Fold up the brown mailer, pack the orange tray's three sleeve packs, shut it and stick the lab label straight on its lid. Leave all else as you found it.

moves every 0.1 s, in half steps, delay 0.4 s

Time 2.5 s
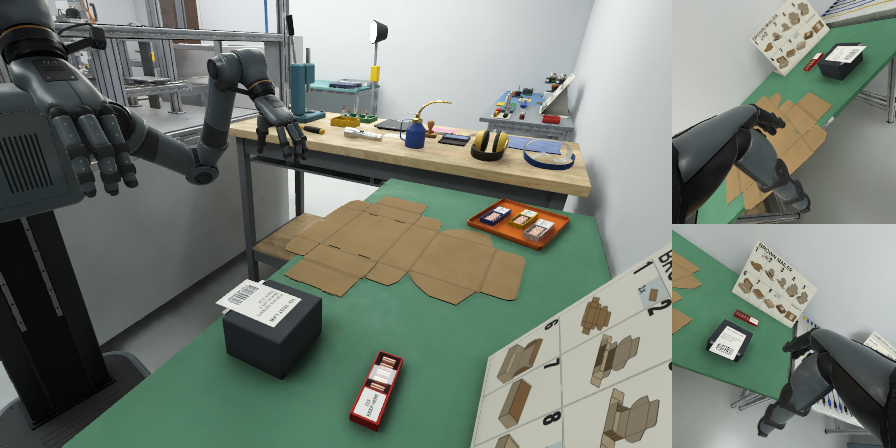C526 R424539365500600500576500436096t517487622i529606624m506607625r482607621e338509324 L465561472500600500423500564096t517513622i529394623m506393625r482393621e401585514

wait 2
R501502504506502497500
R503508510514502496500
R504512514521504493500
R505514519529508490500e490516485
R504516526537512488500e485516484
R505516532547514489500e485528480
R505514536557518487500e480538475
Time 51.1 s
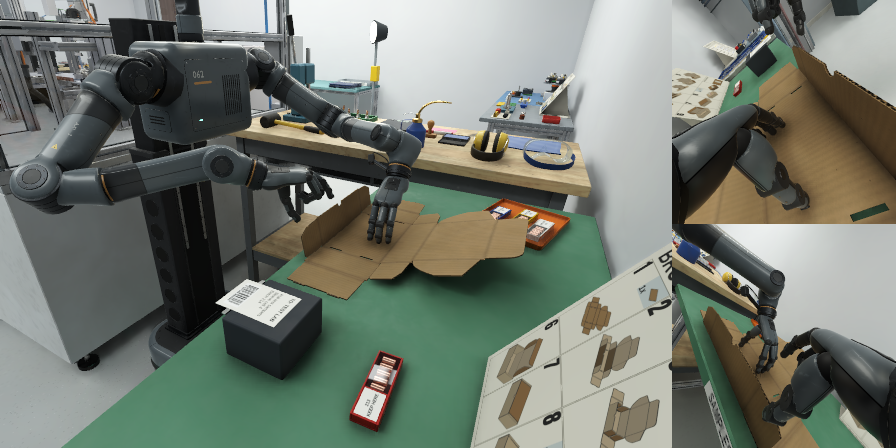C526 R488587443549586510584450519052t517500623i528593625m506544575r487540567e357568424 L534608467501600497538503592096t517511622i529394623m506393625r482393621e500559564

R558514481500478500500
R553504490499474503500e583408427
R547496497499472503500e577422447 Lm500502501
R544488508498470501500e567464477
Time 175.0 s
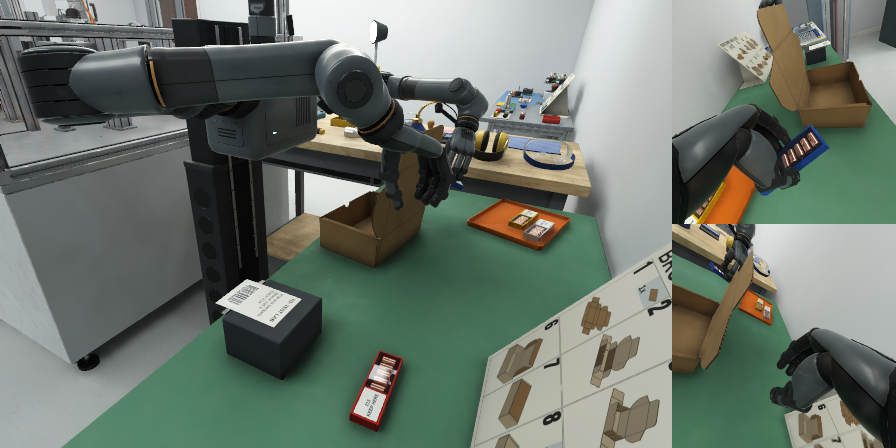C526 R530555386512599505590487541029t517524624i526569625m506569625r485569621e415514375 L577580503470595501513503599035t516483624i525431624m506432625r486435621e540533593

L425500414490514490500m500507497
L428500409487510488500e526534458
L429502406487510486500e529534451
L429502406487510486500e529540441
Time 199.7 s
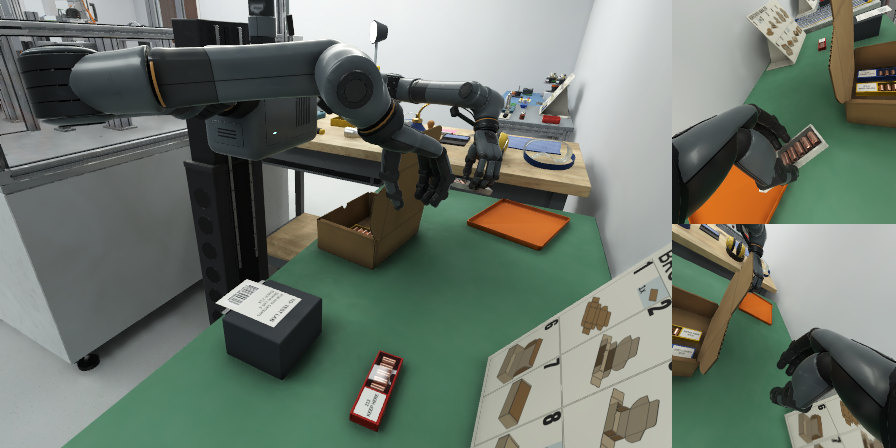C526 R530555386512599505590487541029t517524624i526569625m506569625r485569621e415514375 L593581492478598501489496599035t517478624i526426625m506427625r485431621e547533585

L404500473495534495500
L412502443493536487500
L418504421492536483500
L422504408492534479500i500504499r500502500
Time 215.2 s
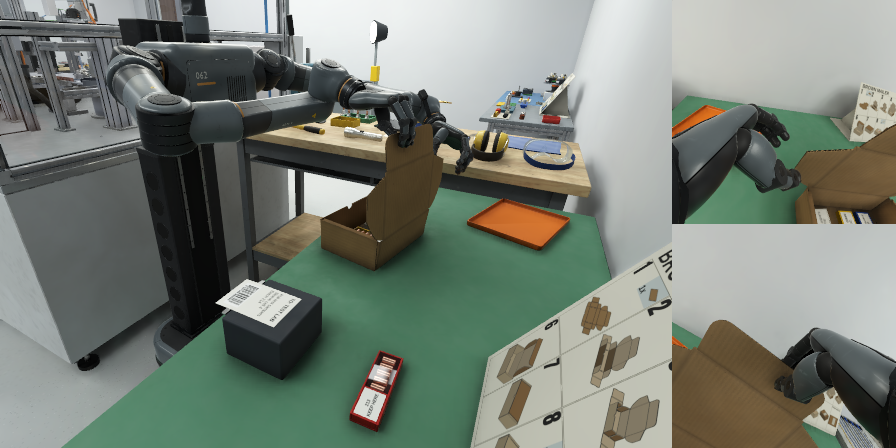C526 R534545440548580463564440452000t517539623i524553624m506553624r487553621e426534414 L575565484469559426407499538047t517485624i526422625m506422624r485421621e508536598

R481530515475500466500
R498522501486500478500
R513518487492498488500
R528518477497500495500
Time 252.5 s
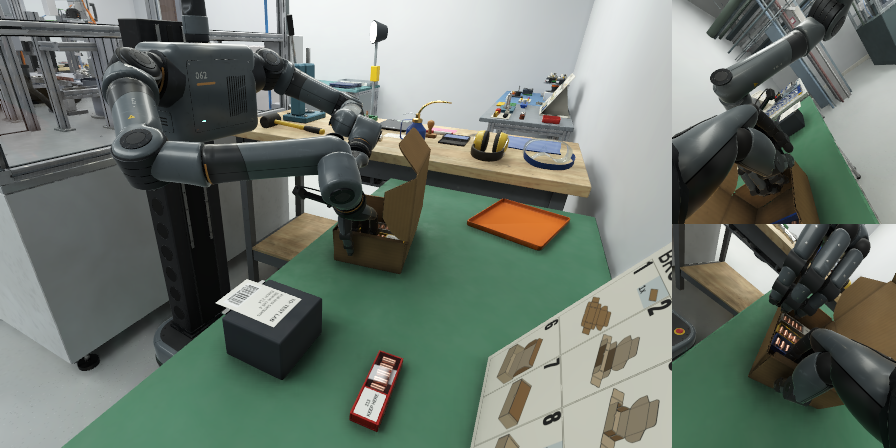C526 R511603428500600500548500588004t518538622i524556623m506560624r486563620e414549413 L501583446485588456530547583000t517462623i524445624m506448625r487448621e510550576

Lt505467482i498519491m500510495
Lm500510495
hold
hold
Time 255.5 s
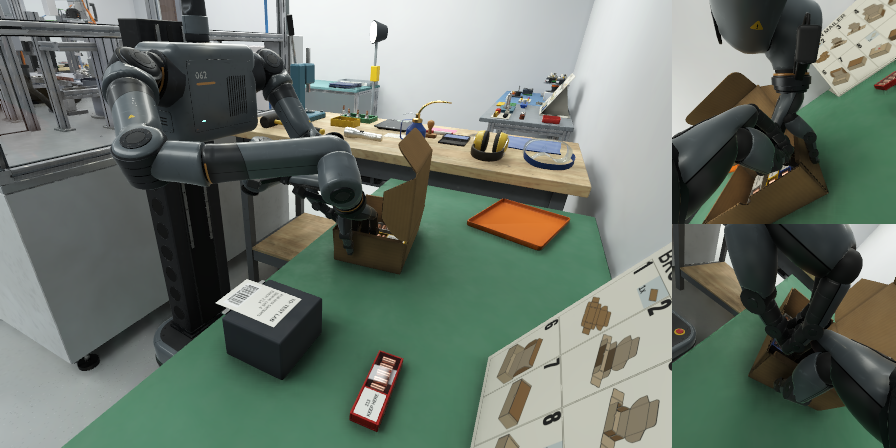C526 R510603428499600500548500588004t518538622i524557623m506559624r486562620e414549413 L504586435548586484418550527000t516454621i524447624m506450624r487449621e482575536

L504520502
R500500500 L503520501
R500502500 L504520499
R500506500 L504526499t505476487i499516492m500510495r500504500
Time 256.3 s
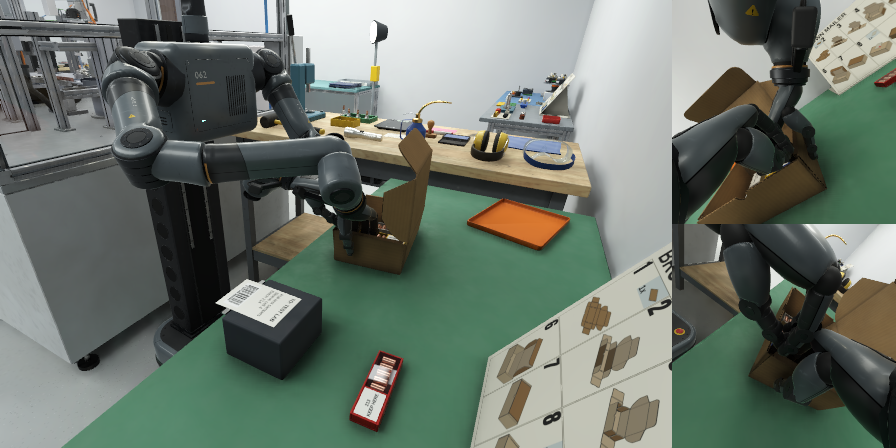C526 R510603428499600500548500588004t518538622i524557623m506559624r486562620e415549413 L504589436549586483419552527000t516453621i524447624m506450624r487449621e482576537

Rt500503500i500502501m500499500r500501501 Lt501499500i500504499m500502499
R502514499t502517494i500494498m500496498r500499500
R502516499t504531486i499487494m500492496r500496499
Rt506534483i499484493m500490496r500495498
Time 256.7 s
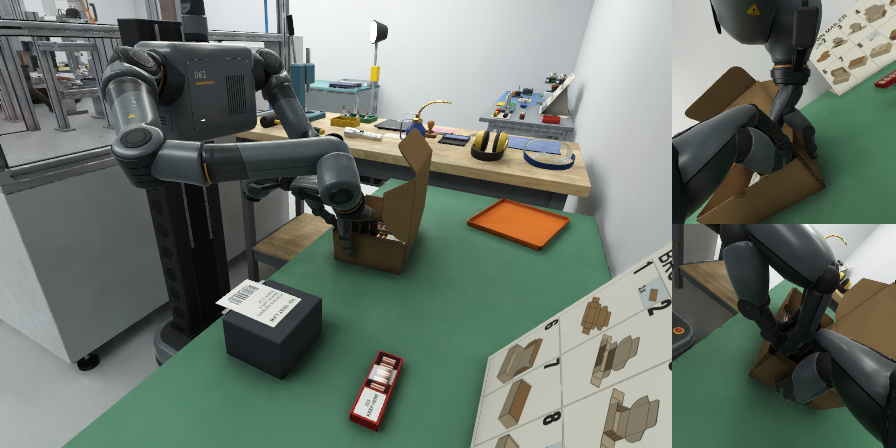C526 R510603428500600500548500588005t517537622i524557623m506560624r486563620e415549413 L504590436549585482419552526000t517455622i524446625m506450625r487452621e482576537

Lt501500500
hold
hold
R500510500r500496499 L504518499
R498506501 L499504503
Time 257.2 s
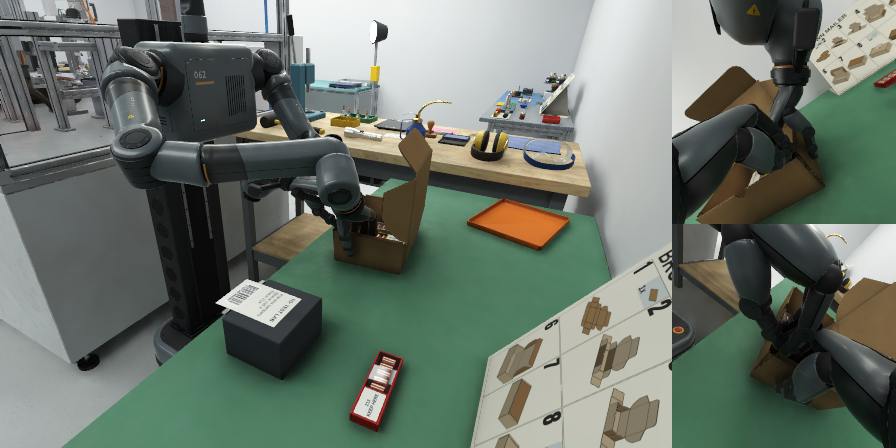C526 R510604428500600499548500588004t516538622i524557623m506560624r486562620e415549413 L504590436549585482419552527000t517454622i524445625m506449625r487452621e482576537

R498504501 L493488504
R498502501 L485472510
R498500501 L479470523502510503500t501500500i500502499m500500499r500498500e515500519
R497500502 L478476536503522505500t500503501i500499500m500497500r499494500
R493500504500504500500 L476478551506530508500t500509501i501494500m500492500r499488500
R489500509500508500500 L470474560507536510500t500505501i500498500m500495500r499493500
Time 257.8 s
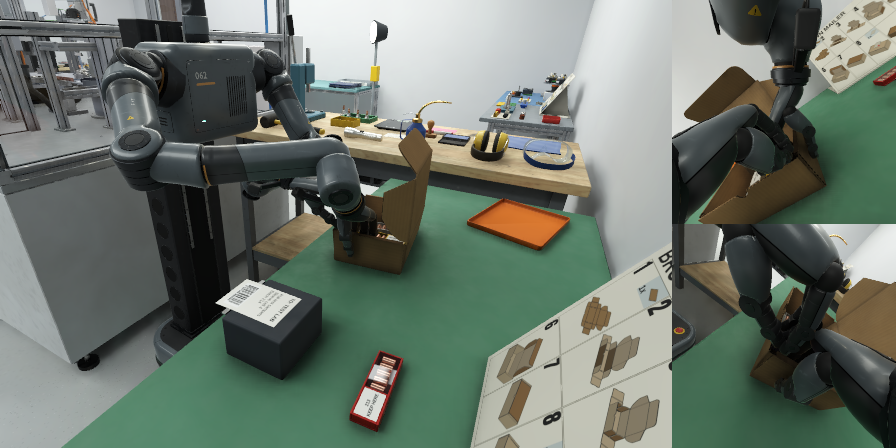C526 R510604428500600500548500588004t516538622i524557623m506560624r486563621e414549413 L503589436548586484418550527000t517456622i524446625m506449625r487452621e481576537

R482502512500512500500e471498488 L465472564507538510500t500508500i501494500m500492500r499491500
R478502514500514500500 L467472562505538508500t500503500i500498500m500497500r500498500
R478502514500514500500 L471476555505534508500t500507500i501493500m500493500r499493500
R479502516500514500500 L480482542504526507500t500506500i501494500m500494500
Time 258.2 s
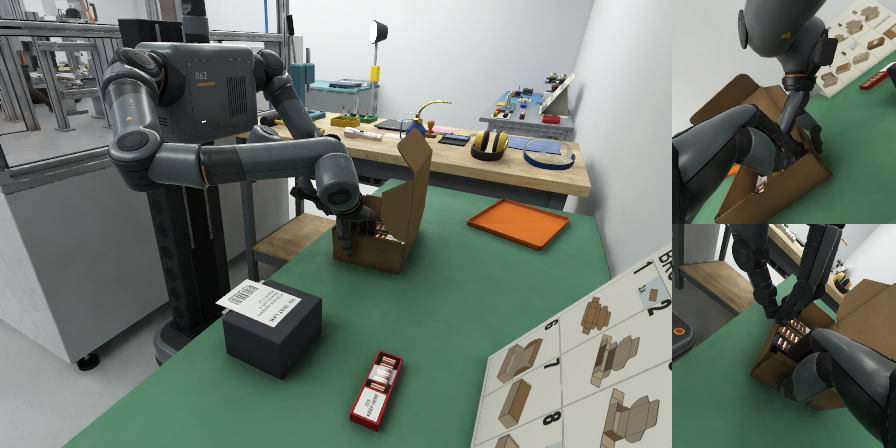C526 R509604429500600500549500587004t516538622i524557623m506560624r486563621e413550412 L498583444542589479421546540000t517460623i524445624m506446624r487446621e485578546

R483500514500512500500t507532483i499483492m500490495 L488490522502514503500
R485500510501510502500t506525489i499487495m500492497r500497499 Lr500498500
R492500505t502509497i500496498m500497499r500499500
Rt500499500i500501500m500501500r500501500
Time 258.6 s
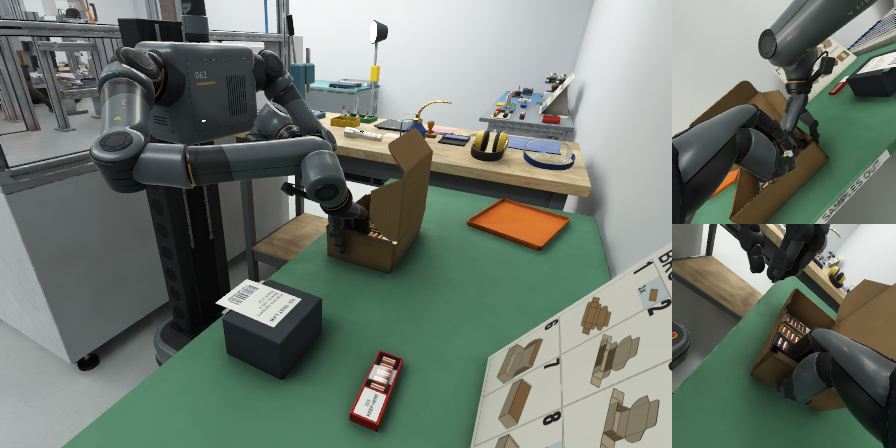C526 R505604432500600500557500582004t516539622i524557623m506560624r486563621e406550410 L491577457529592473433540563011t517467624i525440624m506440624r486439621e490578564

Ri500501500m500501500r500502500
Rt500499500i500501500m500502500r500502500
Rt500498500i500502500m500502500r500503500
Rt500493500i501506500m500506500r500505500
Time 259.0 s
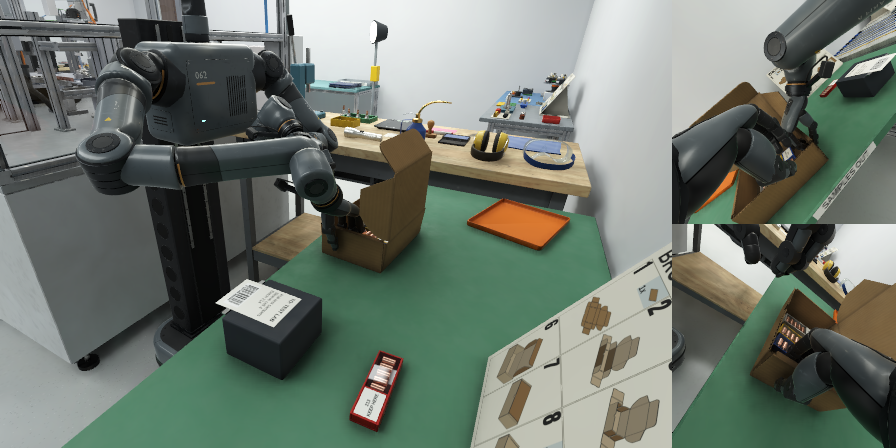C526 R502604434500600500562500578005t517538623i524558624m506560624r486563621e401550409 L489576460526593472437538568020t517472623i525435624m506435624r486435621e490577567

Rt500491500i501508500m500506500
Ri501506501m500503500r500501500
R500498500m500501500 L503498505t500502500i500498500m500498500r500498500e508494504
R500496500t501493501i501506501m500506500r500505500 L520496527498498497500
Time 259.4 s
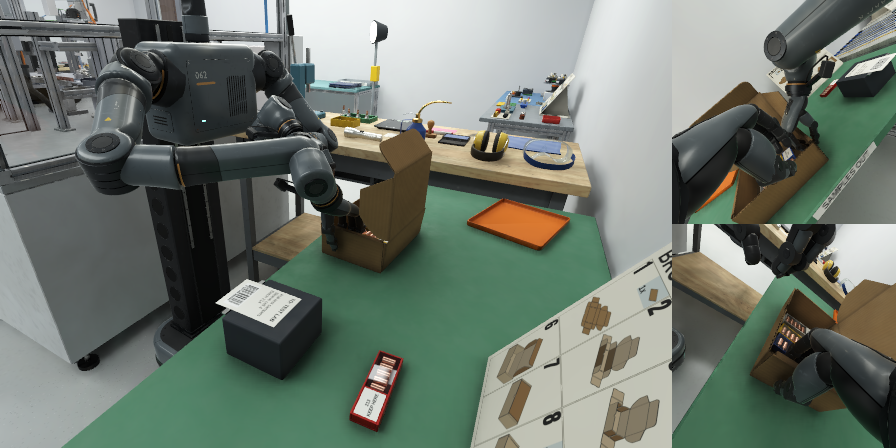C526 R502604434500600500563500578010t516535623i525560624m506563625r486565621e401550409 L489576460526593472437538567021t517472623i525435624m506435624r486434621e490577567

R500492500t501496501i500503500m500503500r500503500 L542492553494496494500t500503500i500497500m500497500r500497500
R499484503t500492500i501507500m500507500r499507500 L561488577490494492500t500503500r500497500
R499478503t500493500i501506500m500506500r499506500 L572486591488492489500t500503500i500497500m500497500e494466626
R498474501 L578486597490490488500t500504500i500497500m500497500r500497500e489450636
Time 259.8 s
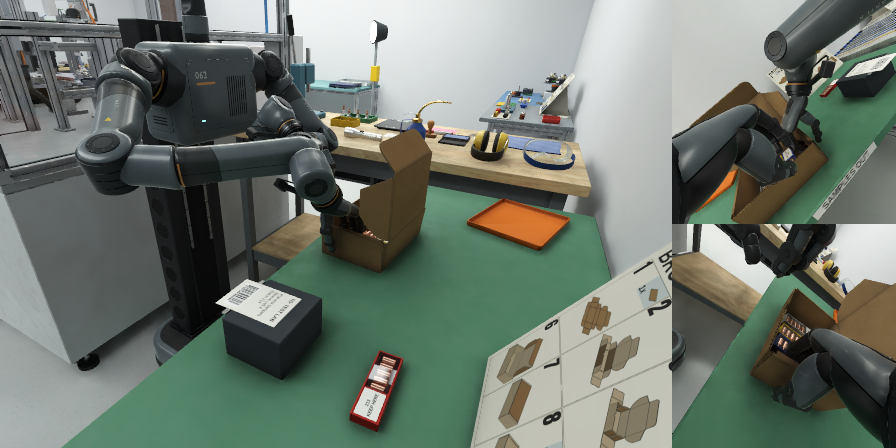C526 R502604434500600500563500578024t516527623i525568625m506568625r486568621e401550409 L489576460526593472437538567021t517472623i525434624m506434624r486434621e491577568

R498472501 L573486593490492488500e472446629
R500476500 L562486579489494491500t500504500i500497500m500497500r500497500e435484601
R500482500 L550488561492494491500t500502500e387550550
L530494535e407558511
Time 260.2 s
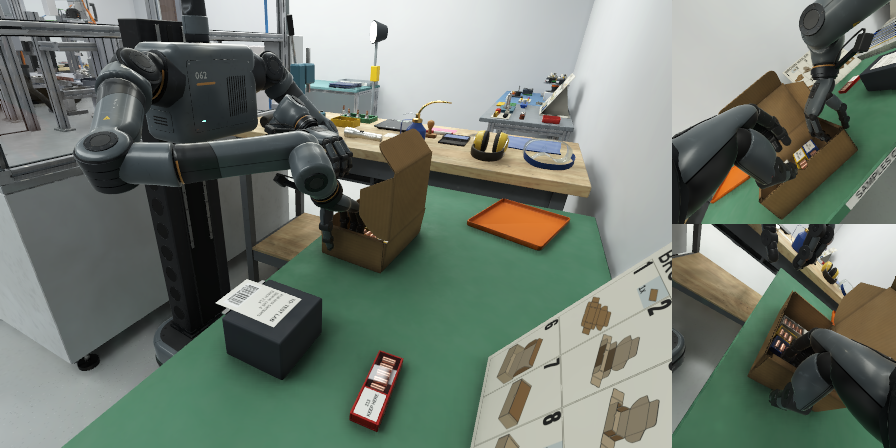C526 R502600434500600500563500578040t517519623i526575625m506575625r485575621e401549408 L502573476533589467437546562028t517475623i526431624m506431624r485430621e491572589

R499498498 Le458528499
R501502497
L502502499
hold
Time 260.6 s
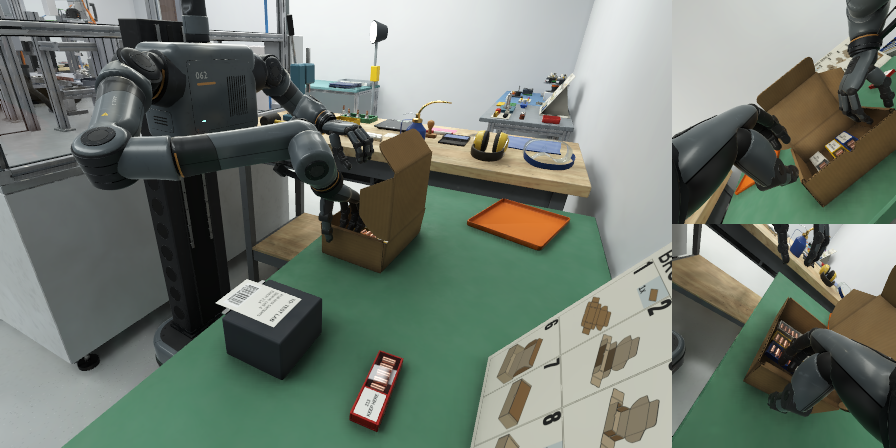C526 R502595434500600500563500578044t517517624i526577625m506577625r485577621e401547408 L516570493541583463438555556035t517479623i526427624m506427624r485427621e477570610

hold
R498470501 L517498503492496510500t500501500i500499500m500499500r500499500
R498446501502502499500 L539498505484492520500t500502500m500498500r500498500
R494452499509516496500 L556496509479488526500i500499500
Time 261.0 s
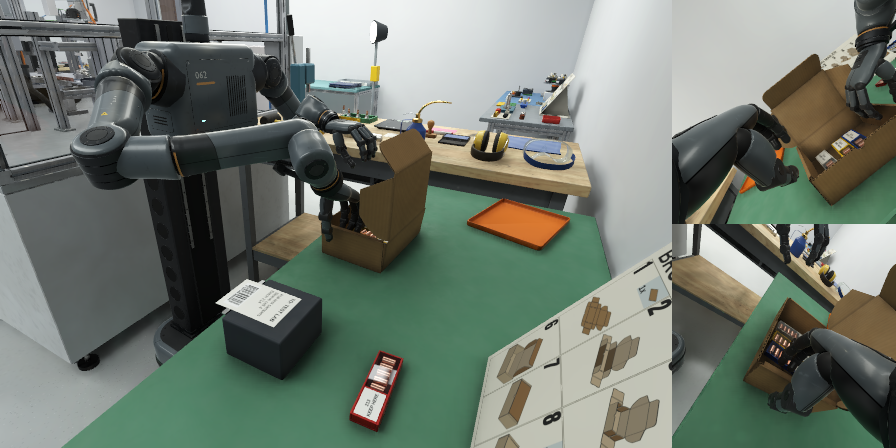C526 R502595434500600500563500578044t517517624i526577625m506577625r485577621e401547408 L518570495542583463438556555036t517479623i526427624m506427624r485427621e471574610

R489470498518532495500 L564494510477486530500t500502500i500498500r500498500
R483476497524546493500 L565494508476486533500m500499500
R480476494531554492500 L564494503474486534500
R477474494533558492500 L566494502472486533500e516506477
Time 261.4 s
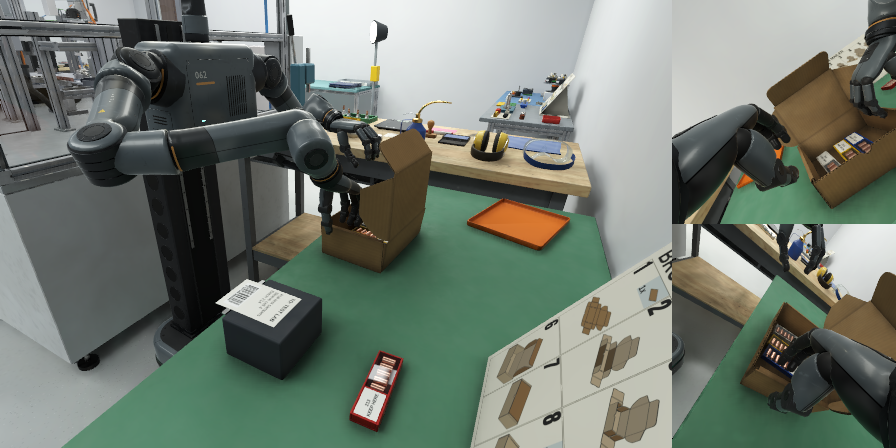C526 R502589434500600500563500578044t517516624i526577625m506577625r485577621e401545407 L522570495537584460432554550037t517480623i526426625m506426624r485426621e471574610

R478474493533558492500 L567494499473484532500t500501500i500499500m500499500r500499500
R478478488534560490500 L567494496473484535500
R477480484532558491500 L567496492474484536500t500502500m500499500
R475480480532558491500 L567496492474484536500
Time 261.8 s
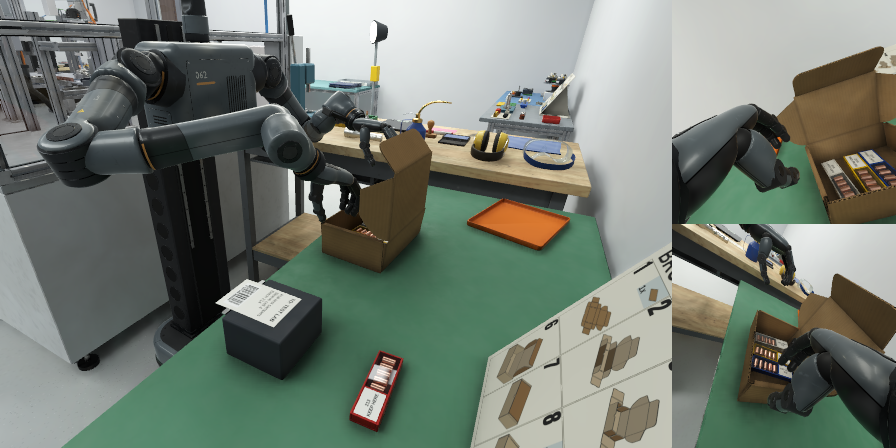C526 R499583433508598516584485551044t517516624i526577625m506577625r485578621e388546405 L536568496521582447415543532041t516482623i526424625m506425625r485424621e472576607

R480480480534558490500 L564494491474484534500i500499500r500499500
R485482481534558490500 L555496493477486527500
R491482479532558491500 L544498495481490522500
R499484477532560491500 L525498498490494514500
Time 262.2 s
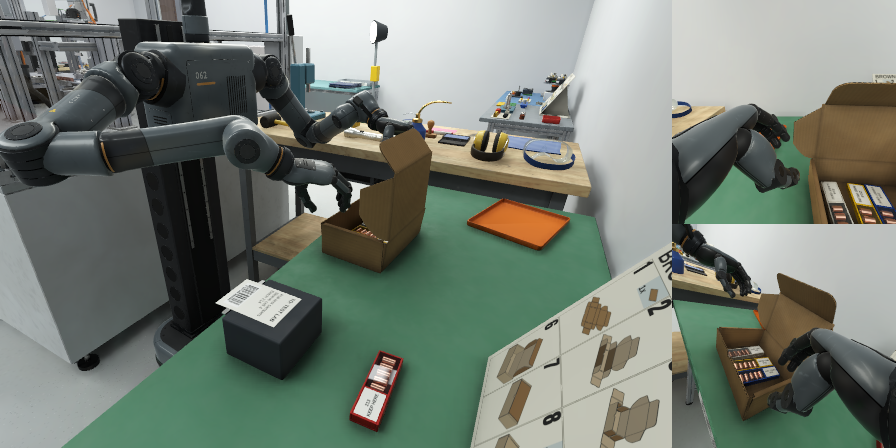C526 R495577431526591532596471504045t517516624i526577625m506577625r485578621e370546407 L550567495507572431404523515042t516483623i526424625m506424625r485423621e477578600

R508486476532562491500
R515488476532562491500
R522488478533560492500e560578573
R526490481533560492500e572562565
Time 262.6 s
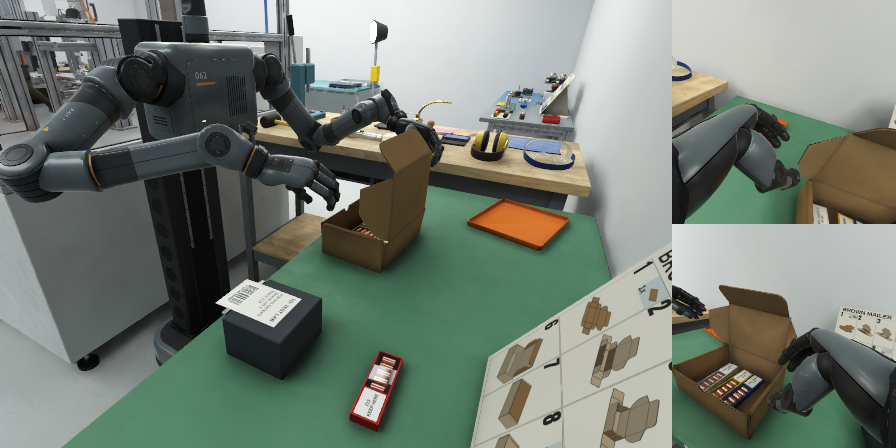C526 R492572427548580537584470455045t517516624i526577625m506577625r485578621e360560416 L562566493499560420400502503044t516484623i526423625m506423625r485423621e482579592

R526490481531560492500
R523494485527552494500
R519494490521540496500
R511496495512522497500 L500500500
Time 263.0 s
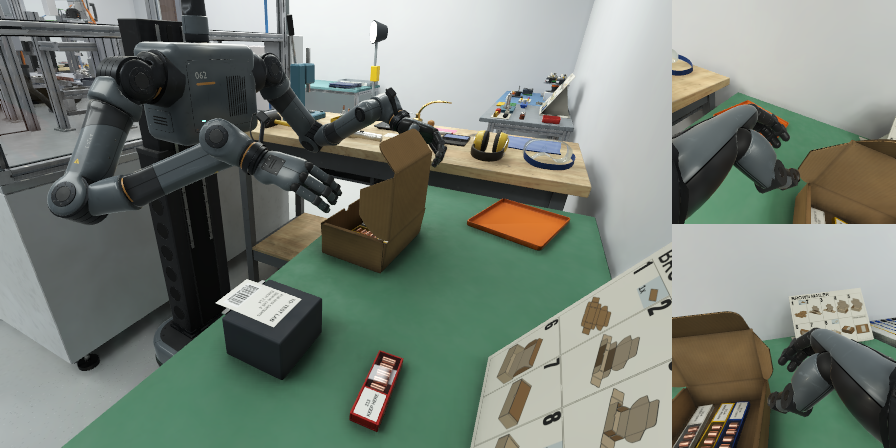C526 R496569422568567528552481417045t517516624i526577625m506577625r485578621e368580433 L563565493498559419400500502044t516484623i526423625m506423625r485423621e482579591

R504500499
hold
hold
R525502505t500503500i500497500m500497500r500497500 L493502476500498500500t500498500i500502500m500502500r500503500
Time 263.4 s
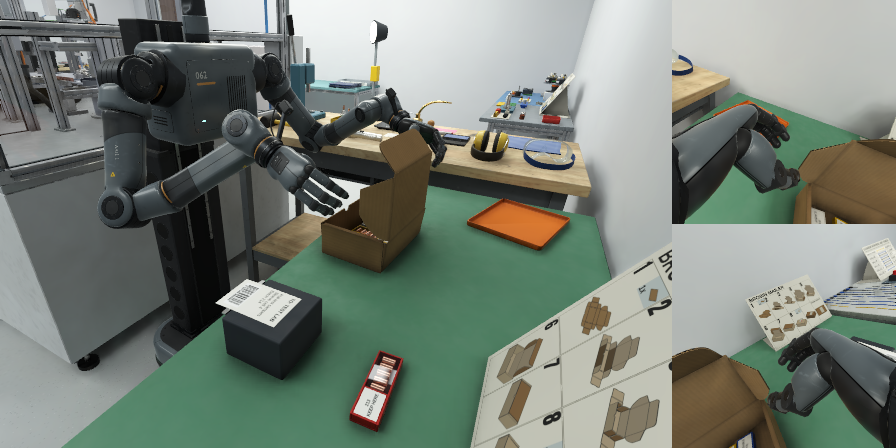C526 R501566418580559511515498401045t517516624i526577625m506577625r485578621e383588445 L563566493499559419400500502044t516484623i526423625m506423625r485423621e482579591

R547504510500502500500t500507499m500498499r501494500 L488504453t501495500m500501500r501506500
R552506506t500504500m500498500r500498500 L491502446500498500500t501483498i499509499m500505499
R545504504t500504500i499495500m500495500r500495500 L495500453t500496500i500504500m500504500
R528498503t500503501i499495500r500495500e525492491 L495498470t500498500i500504500m500505500r500505500
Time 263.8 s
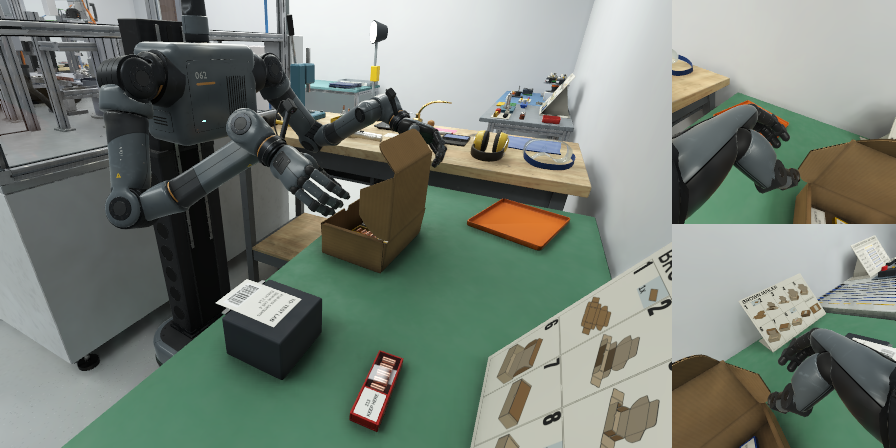C526 R501566417580558510512500401045t517516624i526577625m506577625r485578621e385589446 L563566493499559419400500502044t516484623i526423625m506423625r485423621e482579591

R514498503t500503500i499494500m500495500 L497500488t500500501i500503501m500504501r500505500
Rt500504500i499494500m500495500r500495500 L498500497i500504500m500505500r500505500
Rt500505500i499494500m500495500r500495500 Lt500497500i500505500m500505500r500505500
R500500500i499494500m500495500r500495500 Lt500496500i499505500m500505500r500505500
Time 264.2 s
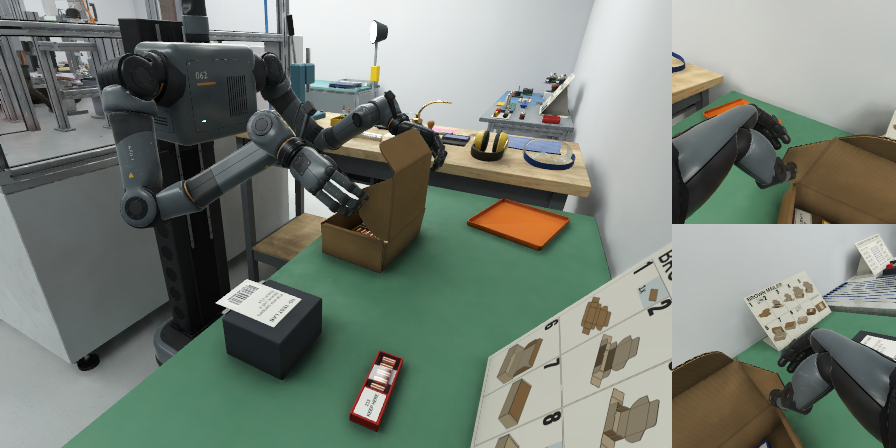C526 R512567419580559509511500401036t517522623i526573625m506574624r485573621e394588446 L561566482500559419400500500028t517473623i526429624m506427624r485428621e484580583

Rt500504500i499494500m500495500r500495500 L499500498500496500500i500505500m500505500r500505500
R497500509500508500500t500505500i499494500m500495500r500495500 L490500499500474500500t500497500i500505500m500505500r500505500e480516480
R495502518500518500500t500505500i499494500m500495500r500495500 L478502500500452500500t500496500i499505500m500505500r500505500e461530459
R497504524500522500500t500505500m500495500r500495500 L473500499500446500500t500496500i500505500m500505500r500505500
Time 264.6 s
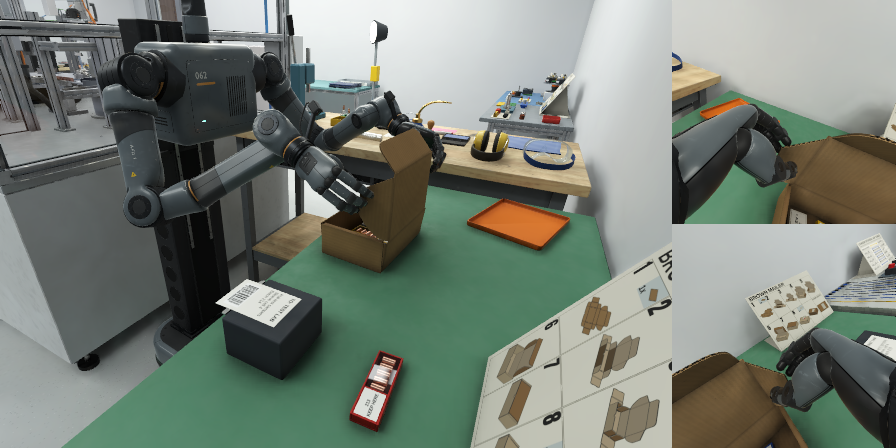C526 R513567419581559509511500401024t517526624i525565625m506567625r486566621e396587445 L561566481500559419400500500024t517473623i525433625m506433625r486434621e484580582

R499504527500522500500t500505500i500500499m500495500r500495500 L471498495499448498500t500496500i499505500m500505500r500505500
R503502527500518500500t500505500m500495500r500495500e520502513 L472500494499460498500t500496500i499506500m500506500r500505500
R505502526500512500500t500505500m500495500r500495500e516498502 L472502494500474500500t500499499i500501499m500501499r500501500
R503502519500506500500t500506500m500499500r500496500e510498501 L471502493500488500500t500499500i500498499m500499499r500497500
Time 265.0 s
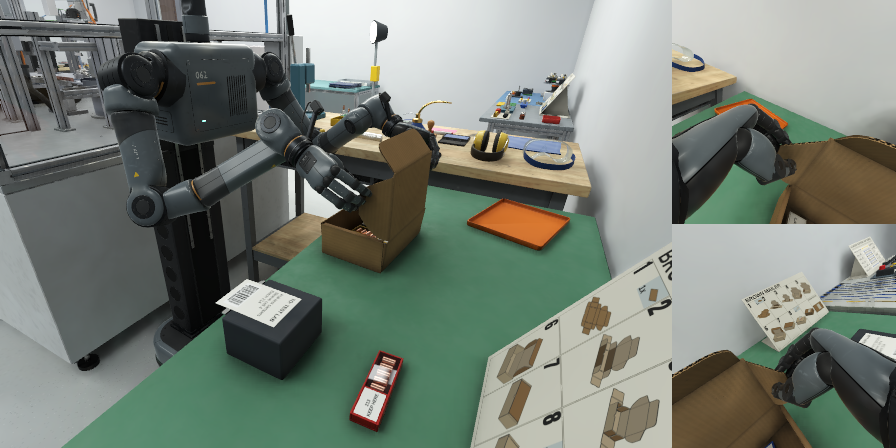C526 R513567421581559504505500400012t517532624i525559625m506561625r486560621e397588447 L559567481514559420402500482013t517469623i525439625m506439625r486441621e480584577

R503500515t500504498i500499499m500499499e504498502 L470502491i500497500
Rt502517493i499491497m500495497 L482500495r500497500
R501500502t504528486i499483493m500490495 L493500497
Rt505532482i498480491m500488494
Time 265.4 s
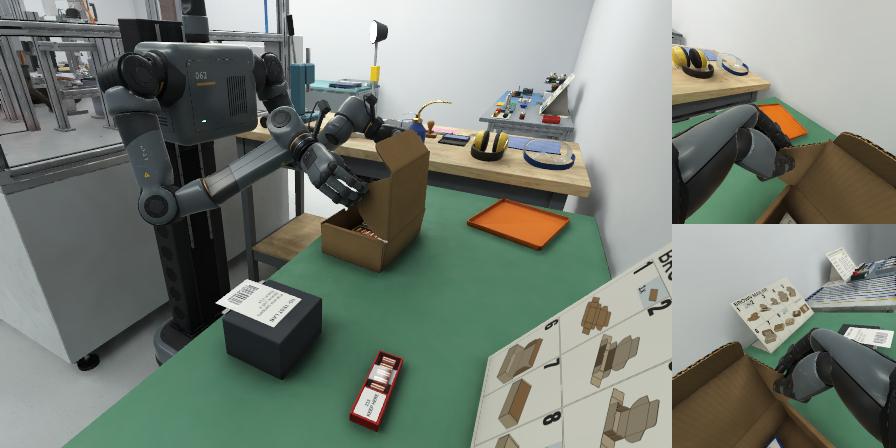C526 R513568426581558493491499400003t517537624i525559624m506555625r487554621e401588450 L554567480538558428411500454004t517464623i524445625m506444625r487446621e473588567

Rt504531483
Lm500502500
Rt505529484
Rm500487494 L497500499t500503500i500498500m500498500r500497500
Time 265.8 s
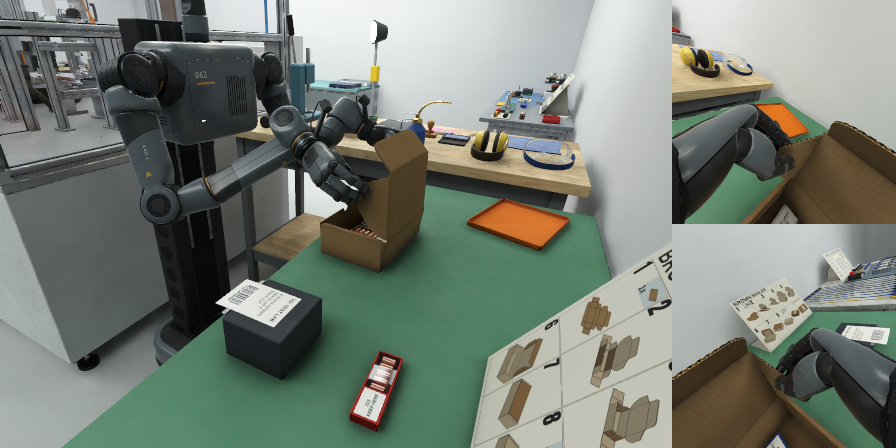C526 R513568428581558492490499400000t517542623i525558624m506555624r487551621e401588451 L550567479539558429412500452007t517464623i525441625m506441625r486442621e471589567

R502500506 L487500494
R503502512t504523489i499485494m500490495 L475500488
R504502517t501508497i500495498m500497498e501500497 L473502484t500503500i500497499m500497499r500497500
R502502518t500499500i500501500m500501500e501498490 L476502482m500497499
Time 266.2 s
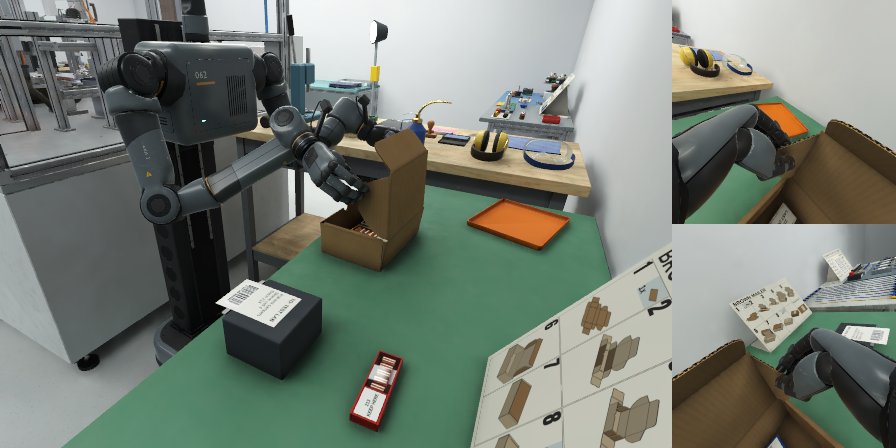C526 R513568428581558492490499400000t517543622i524558624m506556624r487551621e402588451 L550567479539558429412500452006t517464623i525441625m506442625r486442621e471589567

R500502512r500501500e497498492 L481502486m500498500
R500502507e496500498 L488500489i500502499
L494500494i500504499
Rr500501500 Li500505499
